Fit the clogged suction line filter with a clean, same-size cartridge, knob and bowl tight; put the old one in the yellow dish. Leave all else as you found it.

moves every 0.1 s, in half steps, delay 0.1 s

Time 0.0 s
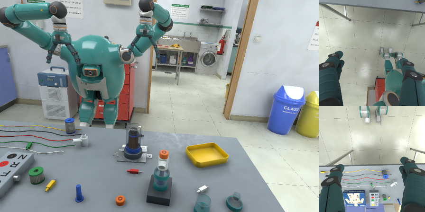C524 R382557497499600500600501505126t500425646i512574647m488574647e311512515 L480543516500600500400500495126t500575645i512426647m488426647e506503583

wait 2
B501502500
B502505500
B504508500
B505511500
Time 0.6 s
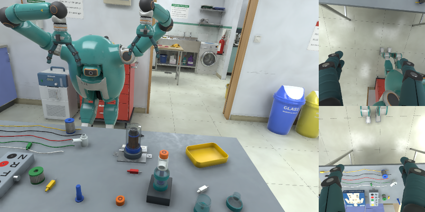C524 R384557496500600500600500505126t500425646i512574647m488574647e313512514 L482543515500600500400500495126t500575645i512426647m488426647e508503583

B506513500
B507516500
B508518500
B509520500
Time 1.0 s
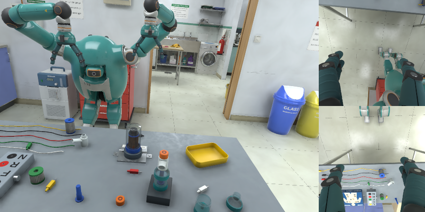C524 R391557493500600500600500505126t500425646i512574647m488574647e320512511 L489543512500600500400500495126t500575645i512426647m488426647e515503580

B510522500
B511524500
B511526500
B512528500
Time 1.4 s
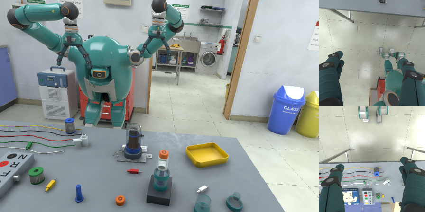C524 R401557489500600500600500505126t500425646i512574647m488574647e330512507 L500543508500600500400500495126t500575645i512426647m488426647e525503576

B514530500
B515532500
B515533500
B515535500
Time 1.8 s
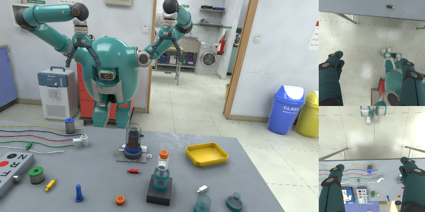C524 R415557483500600500600500505126t500425646i512574647m488574647e344512501 L514543502500600500400500495126t500575645i512426647m488426647e539503570

B516536500
B516537500
B517537501
B517538501
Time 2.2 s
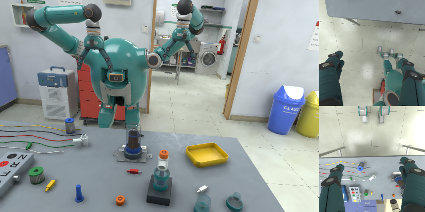C524 R432557477500600500600500505126t500425646i512574647m488574647e361512495 L530543496500600500400500495126t500575645i512426647m488426647e555503564

B518539500
B518540500
B518541500
B518540500
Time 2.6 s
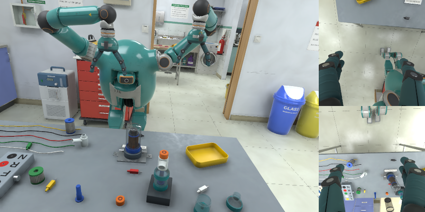C524 R450557470500600500600500505126t500425646i512574647m488574647e378512488 L548543489500600500400500495126t500575645i512426647m488426647e573503557

B518540500
B518540500
B518539500
B517539500
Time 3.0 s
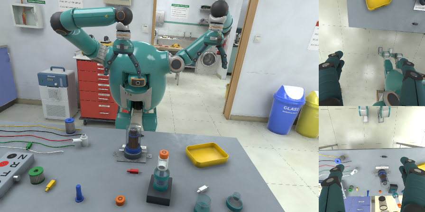C524 R467557463499600500600501505126t500425646i512574647m488574647e396512481 L566543482500600500400500495126t500575645i512426647m488426647e591503550

B517538500
B517537500
B516536500
B516536500
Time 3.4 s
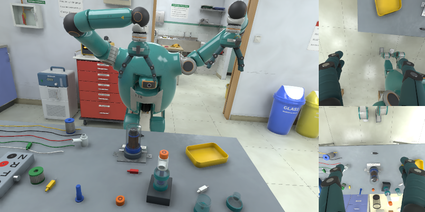C524 R484557457499600500600501505126t500425646i512574647m488574647e413512474 L582543476500600500400500495126t500575645i512426647m488426647e607503543

B515534500
B515533500
B514531500
B513529500
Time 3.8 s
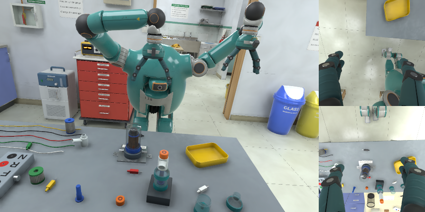C524 R499557451499600500600501505126t500425646i512574647m488574647e428512469 L597543470500600500400500495126t500575645i512426647m488426647e622503538

B512527500
B511525500
B510523500
B510522500
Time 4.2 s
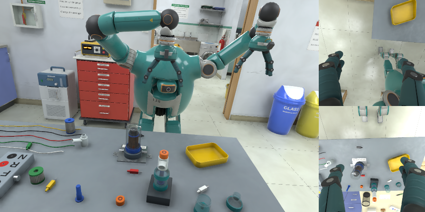C524 R510557446499600500600501505126t500425646i512574647m488574647e439512464 L608543466500600500400500495126t500575645i512426647m488426647e633503533

B509519500
B507517500
B506514501
B505512500
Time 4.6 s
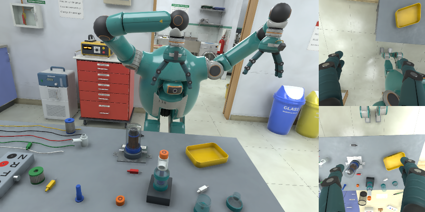C524 R518557443499600500600501505126t500425646i512574647m488574647e447512461 L616543463500600500400500495126t500575645i512426647m488426647e641503530

B504509500
B503507500
hold
B501501500
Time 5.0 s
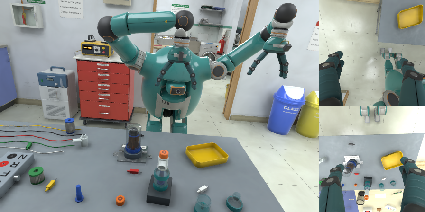C524 R521557442499600500600501505126t500425646i512574647m488574647e450512460 L619543461500600500400500495126t500575645i512426647m488426647e644503529

hold
hold
hold
hold
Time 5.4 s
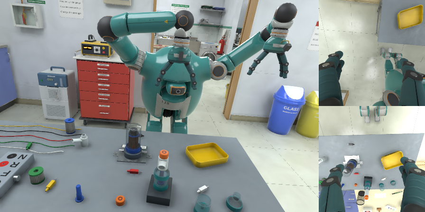C524 R521557442499600500600501505126t500425646i512574647m488574647e450512460 L619543461500600500400500495126t500575645i512426647m488426647e644503529

hold
hold
R486508489500526500500t500508500i500492500m500492500
R473518479500556500500t500512500i500488500m500488500
R462524471500582500500t500511500i500489500m500489500e472500509
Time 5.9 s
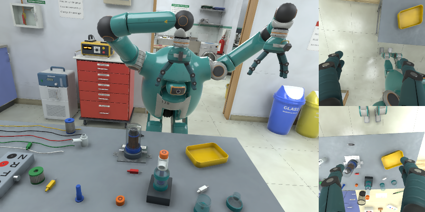C524 R519558441499600500600501491121t500430646i512569647m488569647e447512460 L619543462500600500400500495126t500575645i512426647m488426647e644503529

R457526468500600500500t500508499i500490499m500490499e469496513
R455526466500608500500t500507500i500489500m500489500e469496513
R455526466500610500500t500506500i500489500m500489500e472498511
R455526466500610500500t500506500i500489500m500489500e474500512
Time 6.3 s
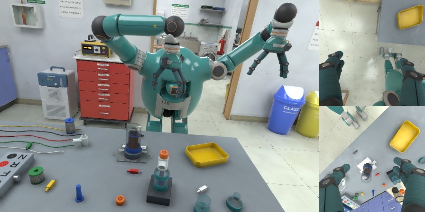C524 R510564434500600500568501426096t500441646i512554647m488554647e441512463 L619543462500600500400500495126t500575645i512426647m488426647e644503529

R455526466500610500500t500507500i500496500m500496500e476500512
R455526468500610500500t500508500i500496500m500496500e478500510
R455526468500608500500i500500499m500500499e478500510
R457528466500608500500t500507500i500490499m500490499e482500509
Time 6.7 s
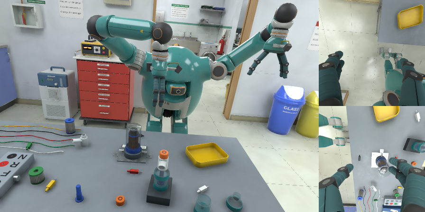C524 R500569427500600501492501400080t500450646i512547647m488547647e436512465 L619543461500600500400500495126t500575645i512426647m488426647e644503529

R455528466500610500500t500500499i500498500m500498500
R457526468500610500500t500503499i500496500m500496500
R455526466498610500500t500501500i500503501m500503501e489500506
R455528466500610502500t500501500i500502500m500502500e493498507
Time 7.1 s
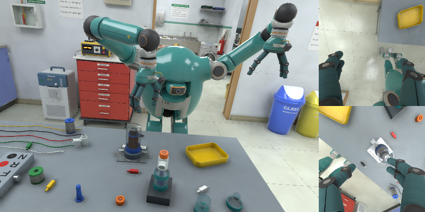C524 R491575419501600501421501438072t500454645i512543646m488543646e433513467 L619543461500600500400500495126t500575645i512426647m488426647e644503529

R457526468500606500500e493502503
R462524471500590500500i500501500m500501500e494504501
R468520476500568500500
R480512486500540502500
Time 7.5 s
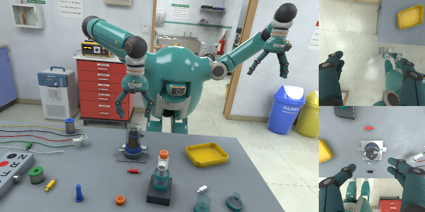C524 R482581412501600500400501506073t500454645i512545647m488545647e431513467 L619543461500600500400500495126t500575645i512426647m488426647e644503529

hold
hold
R502500500
hold
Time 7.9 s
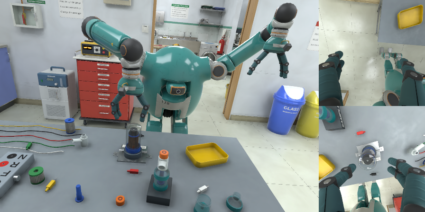C524 R480582411500600500401500517074t500454645i512545647m488545647e432513467 L619543461500600500400500495126t500575645i512426647m488426647e644503529

hold
R512516502500524500500
R523534506498544500500
R521550506500534500500
